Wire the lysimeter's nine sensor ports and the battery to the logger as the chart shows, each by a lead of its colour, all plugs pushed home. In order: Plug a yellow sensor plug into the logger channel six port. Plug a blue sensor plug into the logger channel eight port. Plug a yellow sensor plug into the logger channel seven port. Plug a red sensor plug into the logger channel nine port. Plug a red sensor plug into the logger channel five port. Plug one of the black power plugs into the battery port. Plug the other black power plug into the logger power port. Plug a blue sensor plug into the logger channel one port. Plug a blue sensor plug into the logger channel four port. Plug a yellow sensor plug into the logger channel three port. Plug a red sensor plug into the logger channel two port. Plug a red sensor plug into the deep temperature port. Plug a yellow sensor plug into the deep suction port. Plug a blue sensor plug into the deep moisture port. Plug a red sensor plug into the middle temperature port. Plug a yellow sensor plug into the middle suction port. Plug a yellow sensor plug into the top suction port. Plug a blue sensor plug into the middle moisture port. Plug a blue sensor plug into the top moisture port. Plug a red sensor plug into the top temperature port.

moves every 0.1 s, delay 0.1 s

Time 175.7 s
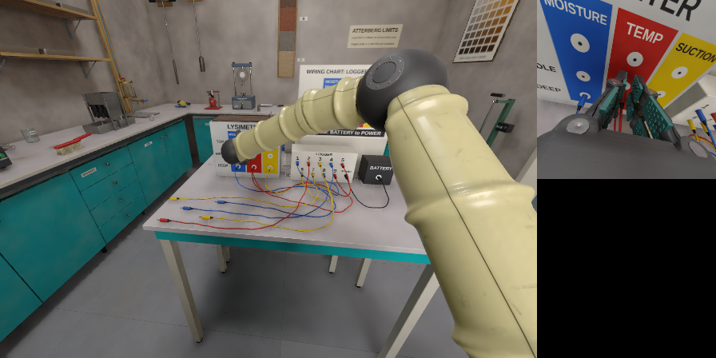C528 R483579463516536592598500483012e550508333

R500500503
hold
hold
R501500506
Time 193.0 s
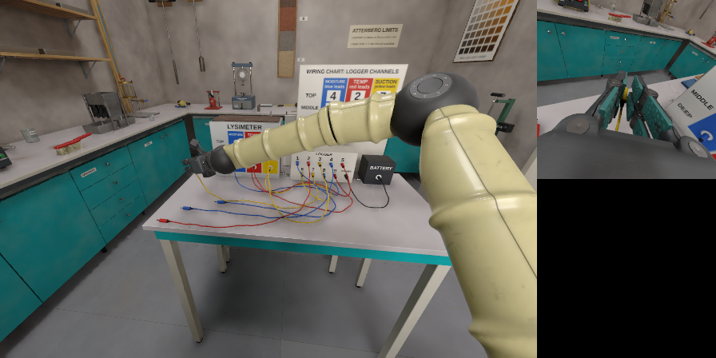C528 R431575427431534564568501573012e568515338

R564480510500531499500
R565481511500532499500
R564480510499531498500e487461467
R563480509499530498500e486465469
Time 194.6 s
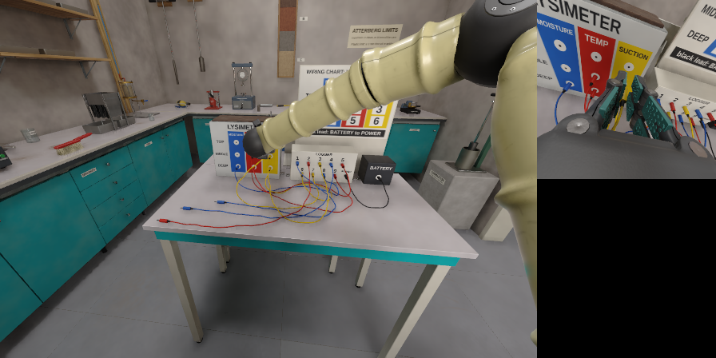C528 R500565446511535593599500488012e570490318

R501499511
R503499522
R504500526
R503500524
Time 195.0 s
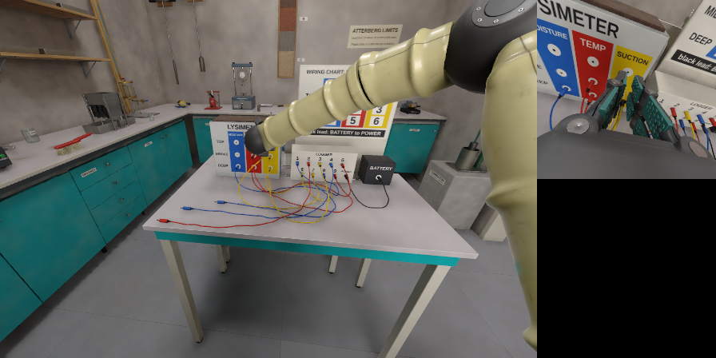C528 R501565452511536593599500488012e570492320

R502498518
R501499513
R500500509
R500500506
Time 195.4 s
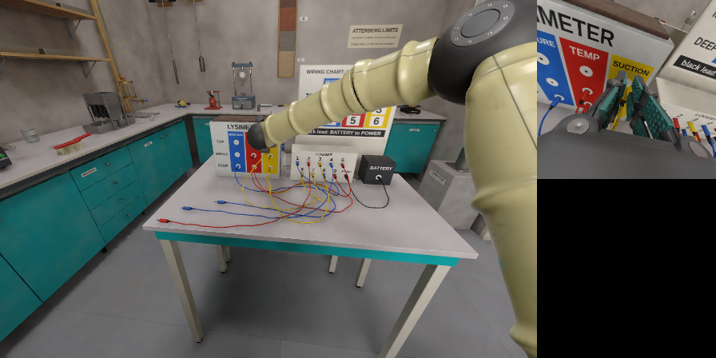C528 R502565459511536593599500488012e569496323

R500499505
R501499504
R500500504
hold
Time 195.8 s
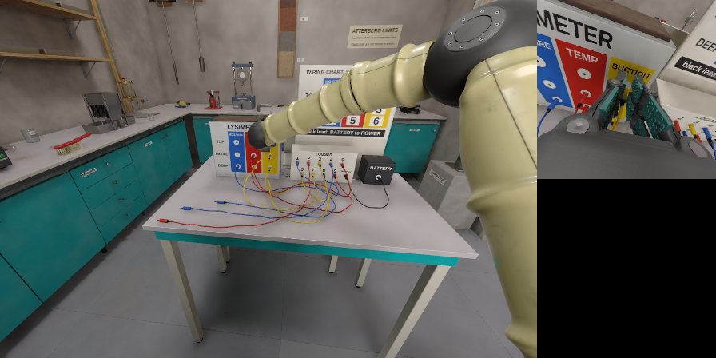C528 R502565461511536593599500488012e568497324

hold
hold
R500500505
R501500510501500500500
R502501513502500500500
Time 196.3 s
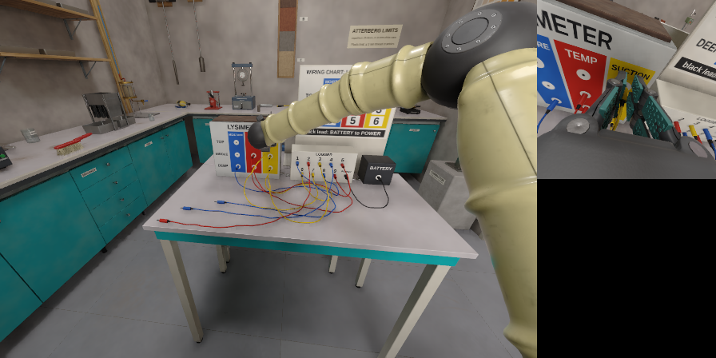C528 R503565462511536593599500488012e568497325

R503501513503500500500
R504501513
R503501509
R500499503501500500500
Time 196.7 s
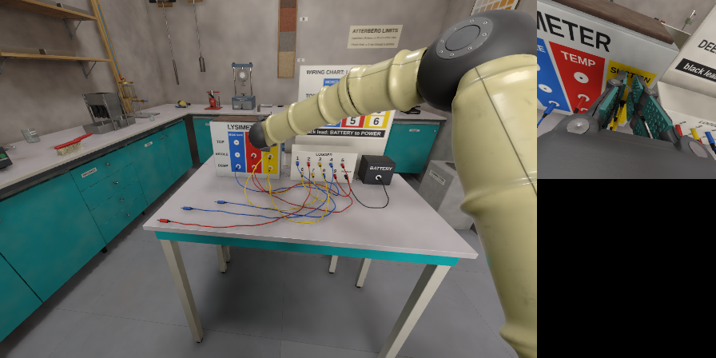C528 R503565464511535593599500488012e568499327

R499499499500500500500e497496497
R498499498
hold
hold
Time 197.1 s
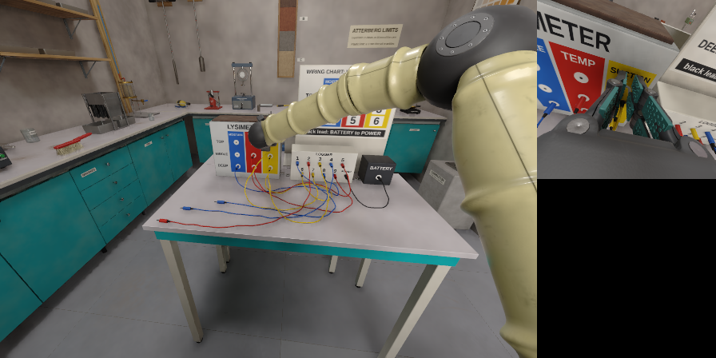C528 R503565464511536593599500488012e567498325

R500499500
hold
hold
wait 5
R500500500500500500511
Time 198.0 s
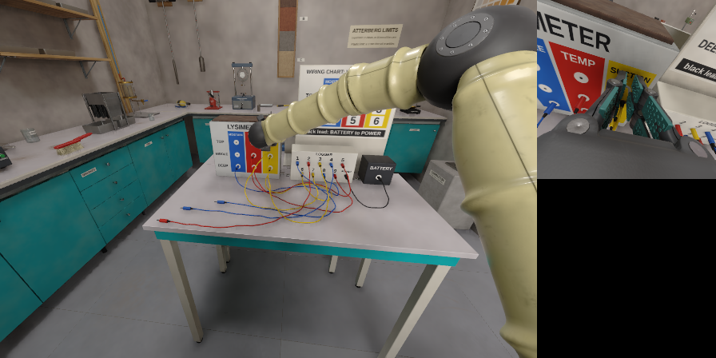C528 R503565464511536593599500488012e567498325

hold
hold
hold
R499497497
R498485487500498500500
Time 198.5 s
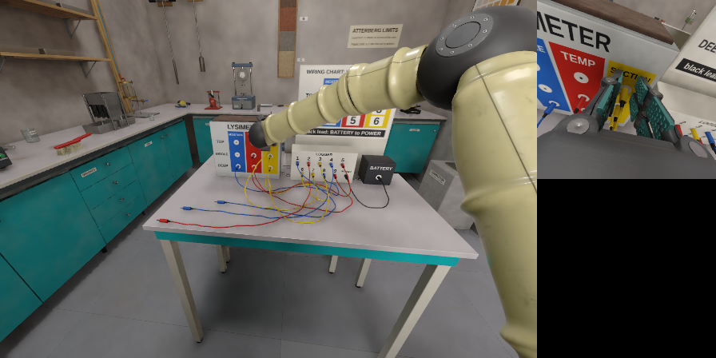C528 R503565464511536593599500488023e567498326

R494477476500494500503
R482486465500485500500
R468505460500475500505
R460520462500470500500
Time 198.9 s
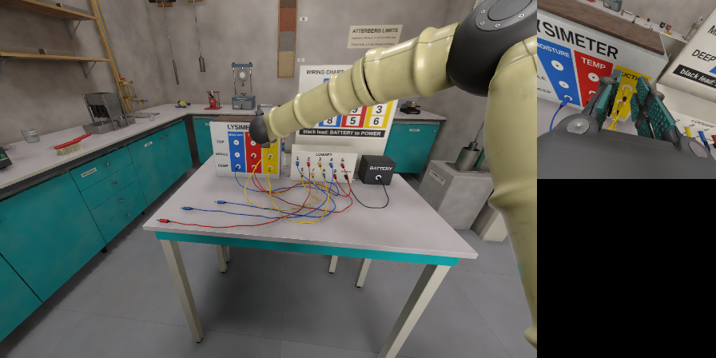C528 R499559455501535594600500499026e573492320

R458526464500467501504
R458527466500466501500
R460527467499465501504
R462529467499465501500
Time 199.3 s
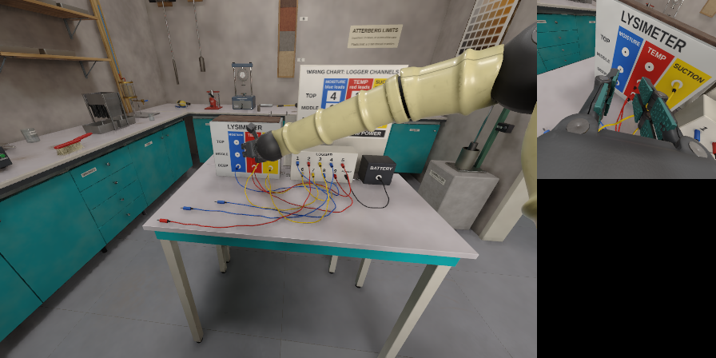C528 R481568438459535584590500543034e591500322

R464533467500465501500
R468541468500466501500
R472545471500469501500
R477543475500476501500
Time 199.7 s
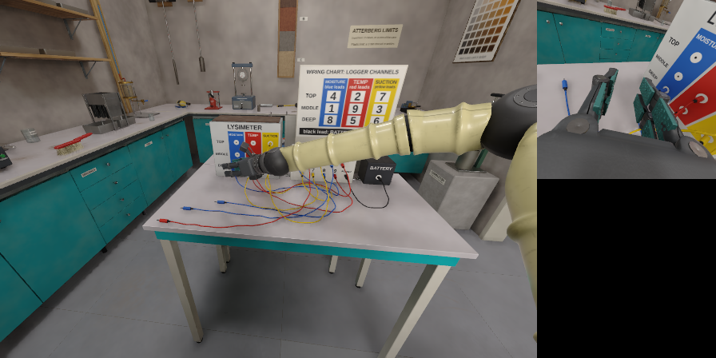C528 R466582425424535555559500581039e605521332

R483536482500484501500
R489524492500492501500
R493515500
R496507502
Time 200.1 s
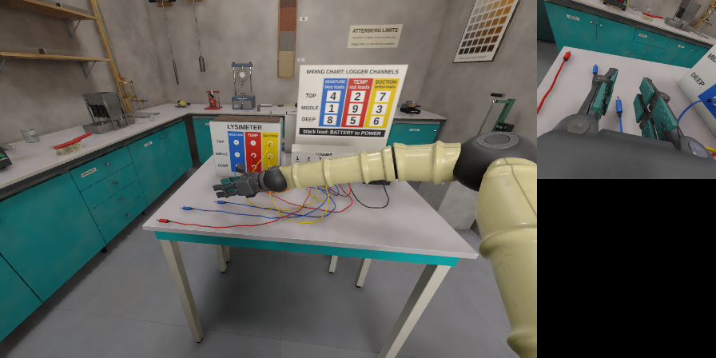C528 R459597417413534535537500593039e607539339

R498503501
hold
hold
R499510500500499500488
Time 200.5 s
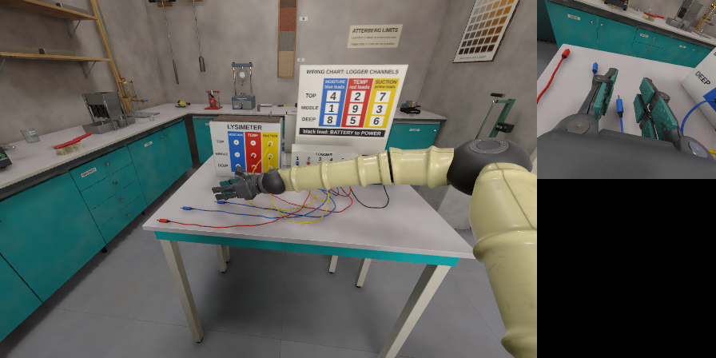C528 R458599418413534534537500593039e606542340

R498519501
R498521502
R499517501
R499511499
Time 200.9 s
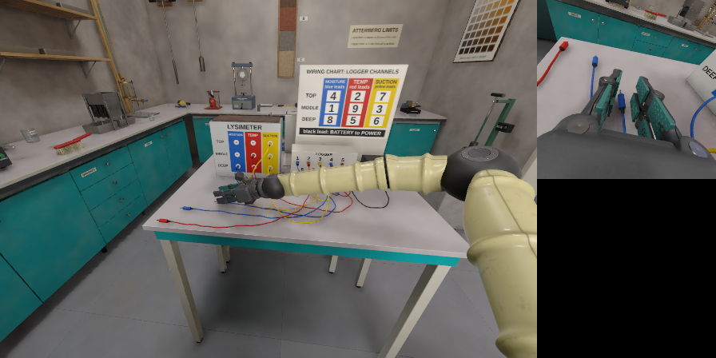C528 R457605418412534534536500593027e606547342

R500507499
hold
hold
hold
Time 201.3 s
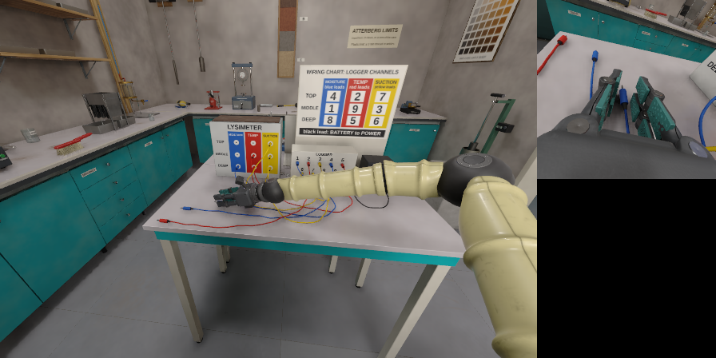C528 R457608418412534534536500593027e607550343

R500502500500500500490
R500502500499500500490
R500502500499500499490
R499502499500500499483
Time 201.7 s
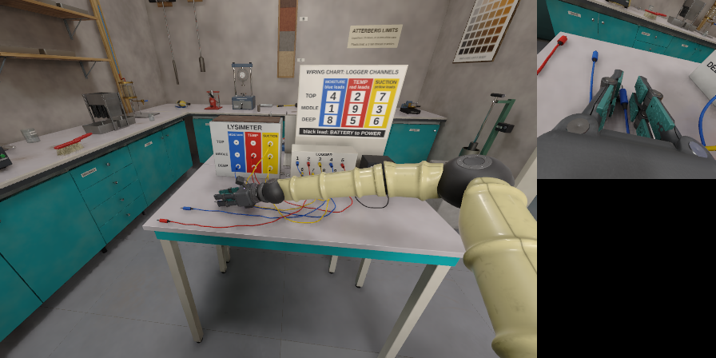C528 R457608419412533534536500593017e607551343

hold
hold
hold
hold
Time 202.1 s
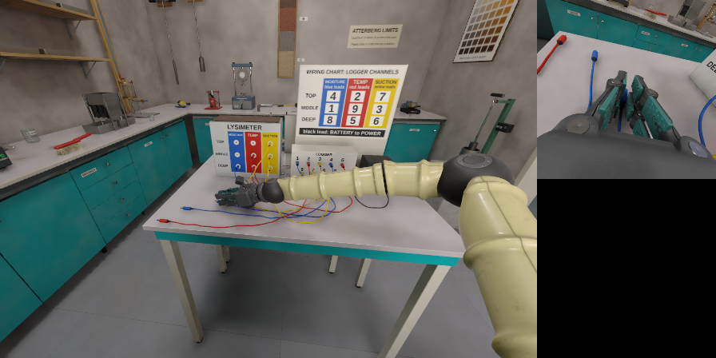C528 R457608418412534534536500593012e607550343

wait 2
R500487498499504500500
R500472498499509500500
R500461501500518499500
R500461506500526499500e479445487
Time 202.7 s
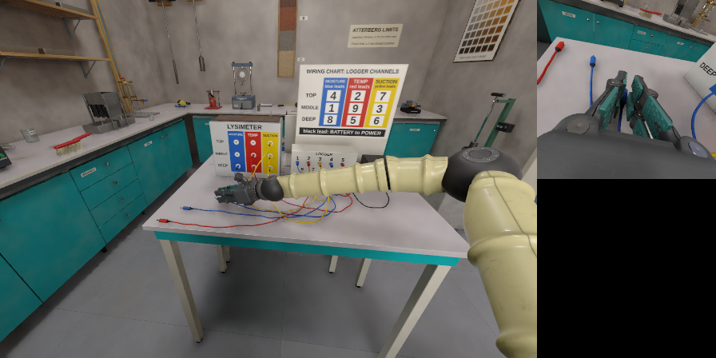C528 R457602418414534539542501591012e606545341

R501466512500531499500e468443487
R502469516500532499500e460448489
R503474520500532498500
R503476523500532498500
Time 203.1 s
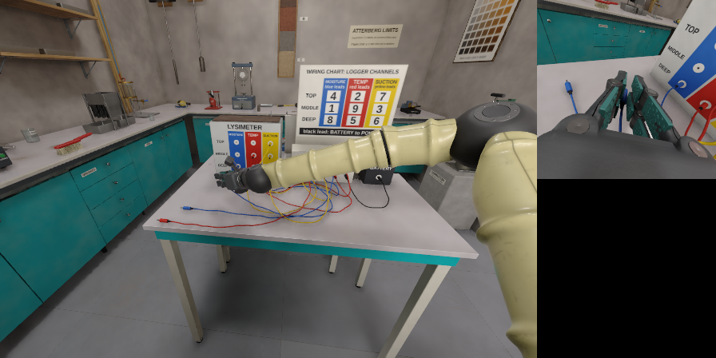C528 R458587423438534570575501566012e595523336

R503478525500533499500
R503479526500533499500
R503485530500532499500
R503492533500531499500
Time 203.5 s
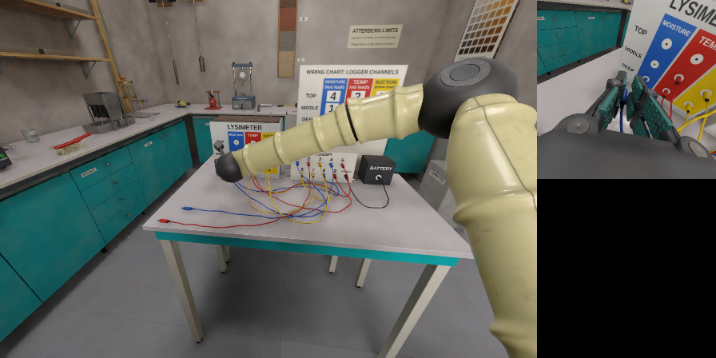C528 R459578433476536590597501526012e572509334

R502502534500525499500
R502509531501517499500
R502510523501509500500
R502507514
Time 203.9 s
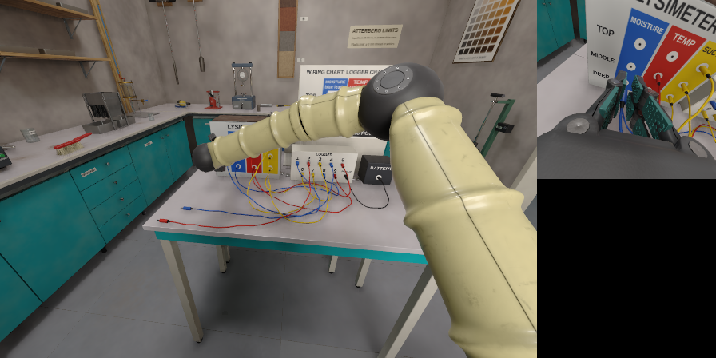C528 R461578447509537593599500490012e552513337

R502504506
R501502502
hold
hold
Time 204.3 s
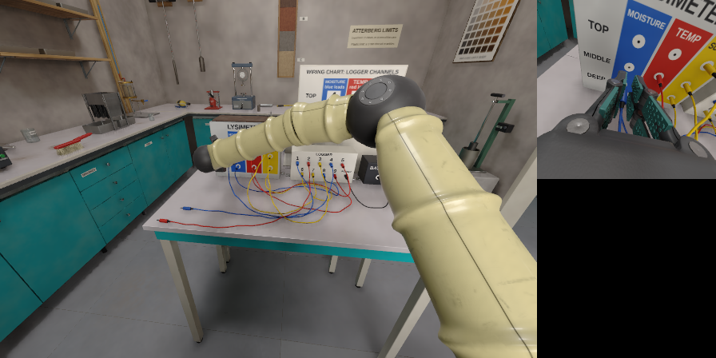C528 R462580451512536592599500487012e549516338

hold
R502499511
R503498522
R504499526
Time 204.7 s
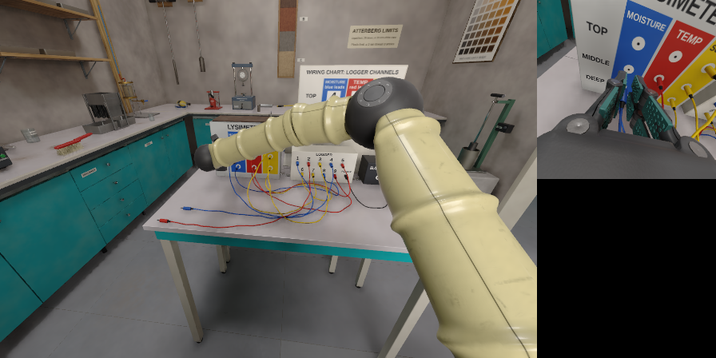C528 R462580454512536592599500487012e549516339

R503500524
R502499518
R501499513
R501499509
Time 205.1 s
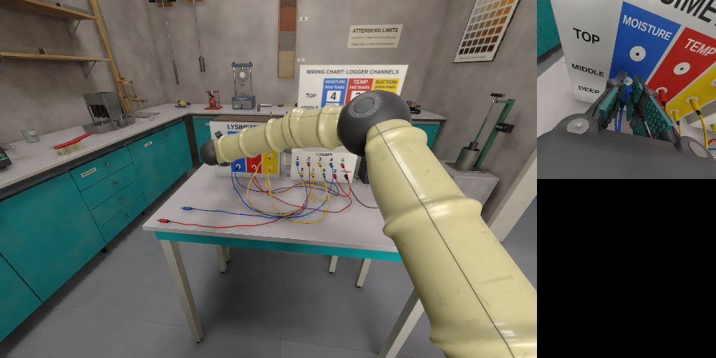C528 R463580464512537592599500487012e548521341

R501499507
R501499505
R501500504
R501500504
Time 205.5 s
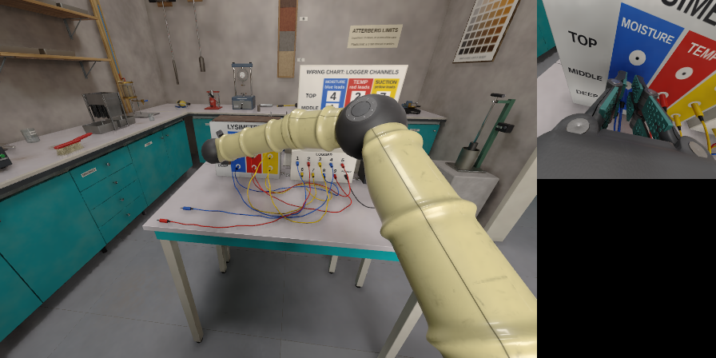C528 R464580466512537592599500487012e547523342

hold
hold
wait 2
R500500505
R501500510501499500500e496502501
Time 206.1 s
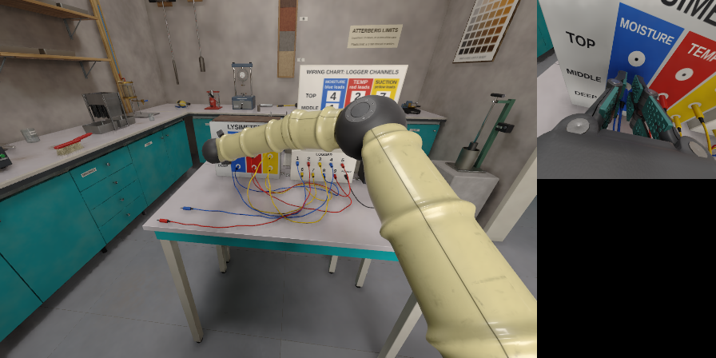C528 R464580467512536592599500487012e547523343

R503500512503500500500
R504500512505500500500
R504500512506500499500
R503500511506500499500
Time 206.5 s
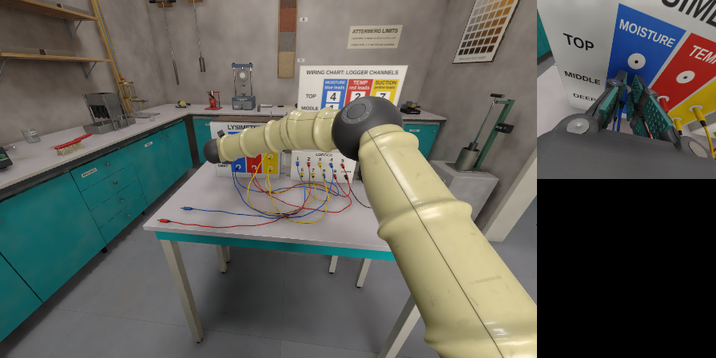C528 R465580469512535593599500487012e546524343

R502500507505500500500
hold
R500499503501500500500
R498499499
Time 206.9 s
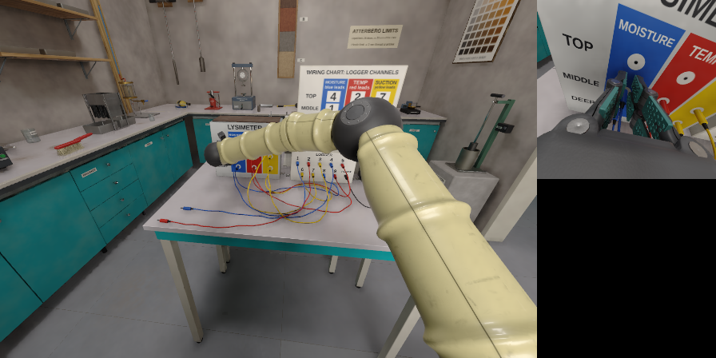C528 R465580470512531594599500488012e546524343

R498499498
R498499498500500500500
hold
hold
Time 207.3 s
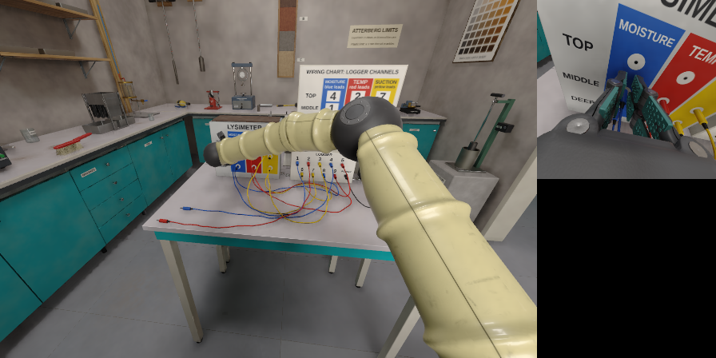C528 R464580469512531594599500487012e545524343

R499499498500500500511
hold
hold
hold
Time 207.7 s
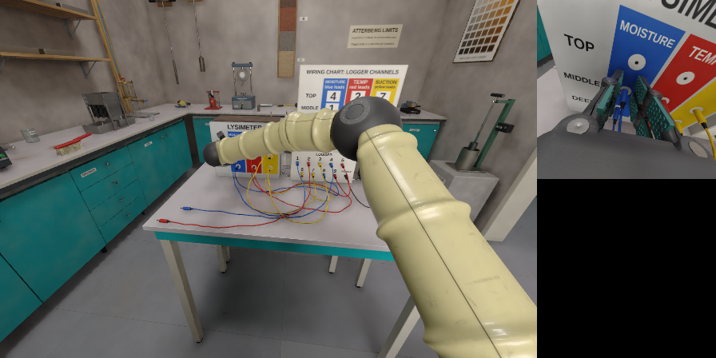C528 R464580469512531594599500487023e545524343

R500498498
R498486489500498500500
R495476477500495500503
R487480463500486500500
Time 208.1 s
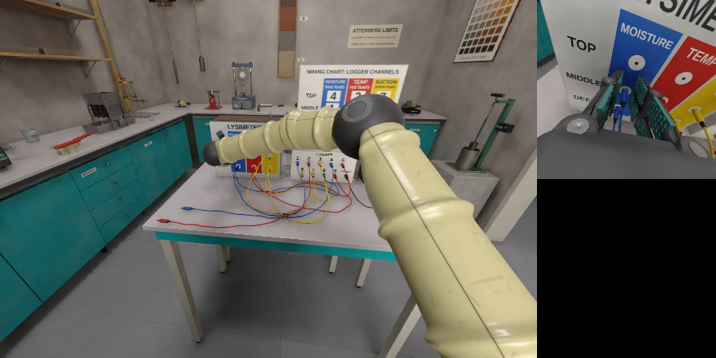C528 R464578467511531594599500488023e547521341

R477493453499477500507
R471504449498470500500
R468508450498467500504
R467510452498466500500
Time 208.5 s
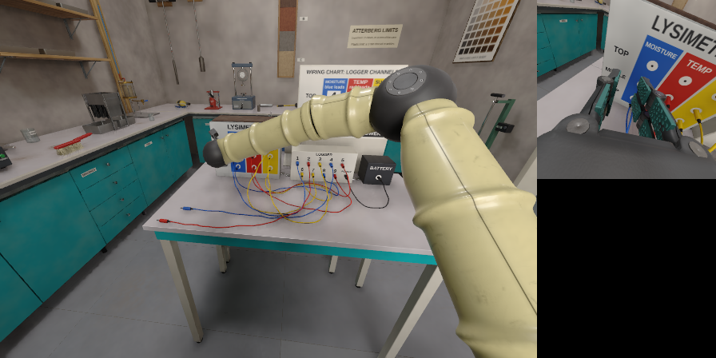C528 R455573448482532593598499519030e561512337

R468511454499466500504
R469514453499466500500
R471519453498465500500
R473529455498466500500
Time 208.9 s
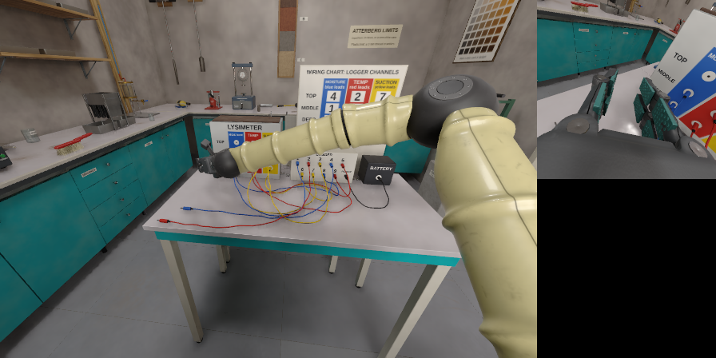C528 R441577428441533574578499563039e576517338

R476537458499468500500
R482539465499475500500
R487535475499483501500
R491525487499491501500
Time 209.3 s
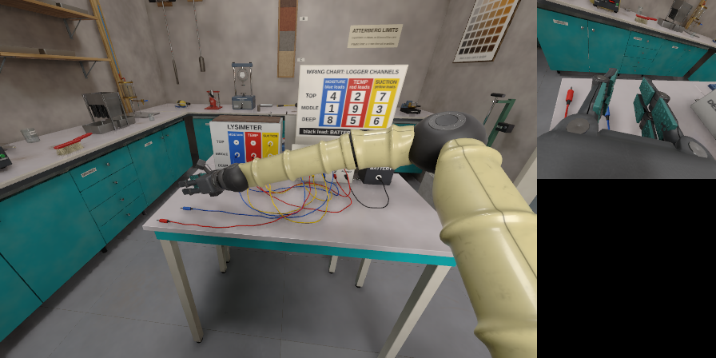C528 R431591410416534542544500590039e584532344

R494517498
R496508502500499500500
hold
hold
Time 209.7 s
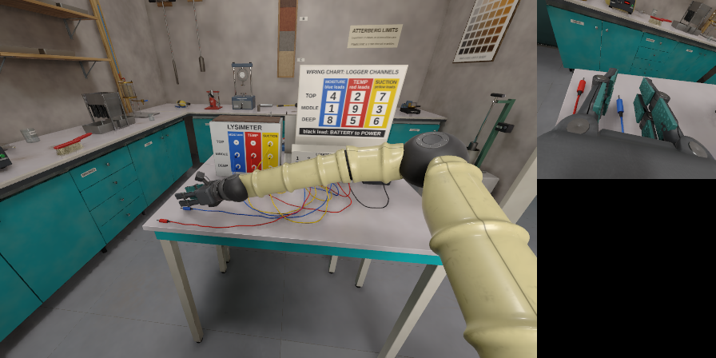C528 R428599407413534535537500593039e584541347

hold
R498511501500499500488
R497521501
R498523501500499500500
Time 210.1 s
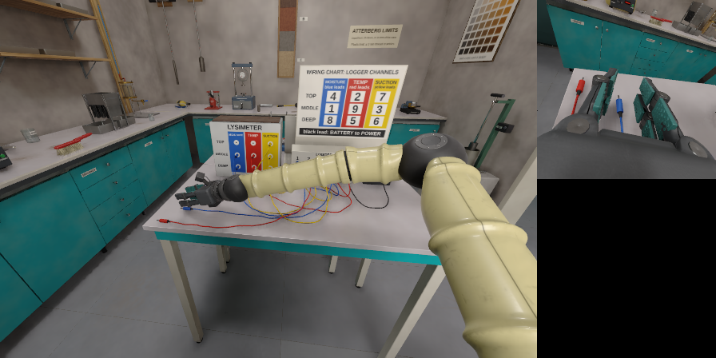C528 R428600408413534534537500593037e584542348

R499516501
R500510500
R500507500
hold
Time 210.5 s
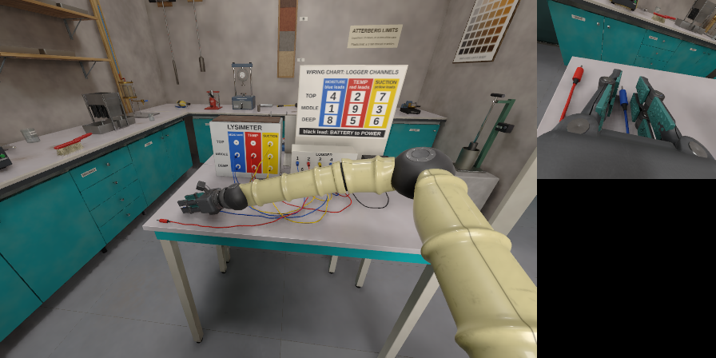C528 R427608408412534534536500593027e584550350

hold
R500503500500500499490
R500503500500500499490
R500503500499500500490
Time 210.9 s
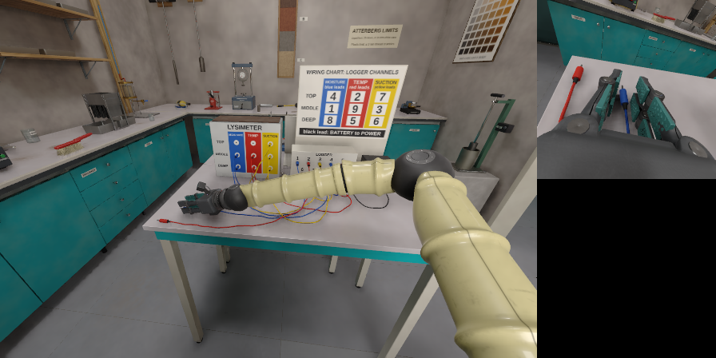C528 R427608408412534534536500593027e584551350

R501503502500500500482
R500503502500500499500
R500503501
hold
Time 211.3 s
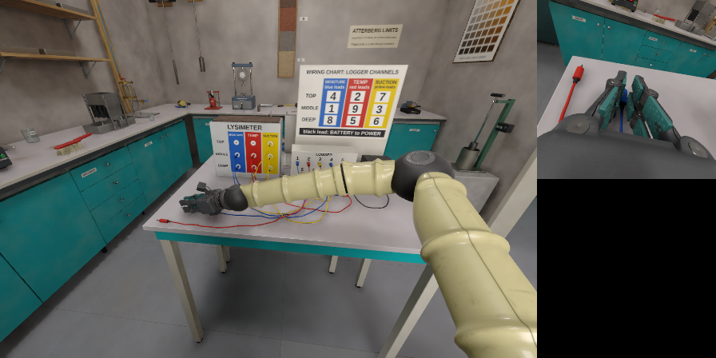C528 R427608408412533533535500594012e584551350

hold
hold
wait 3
R500485499500502499500
R501466499500506499500
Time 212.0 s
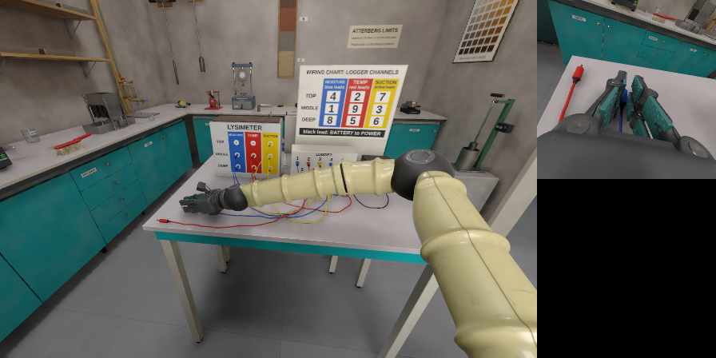C528 R427608408412534533536500593012e584551350

R504447501500516499500e490439481
R507441507500526500500e482429475
R514445517500533500500e475430472
R521454526500535499500e469439472
